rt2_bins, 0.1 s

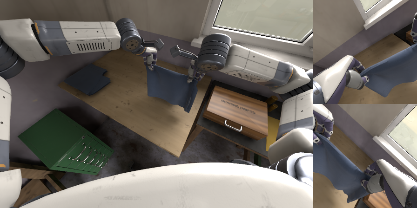R 483 -221 247, 5 5 -100, 90 -43 3, 3, tips 16 42 122, 20 61 125, 3 60 125, -13 55 122, -28 56 109. L 600 -63 247, -1 -8 -100, -85 53 -4, 3, tips 16 -41 122, 16 -60 125, 4 -58 124, -12 -54 121, -28 -56 109. Base. Head -9 54. Camera 123 -11 590, 58 -9 -81, -15 -99 0

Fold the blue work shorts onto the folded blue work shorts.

0 128 128 133 128 128 128 255 128 128 128 128 128 128 128 128 128 128 128 128 128 128 128 128 128 133 128 128 128 255 128 128 128 128 128 128 128 128 128 128 128 128 128 128 128 128 128 128 128 128
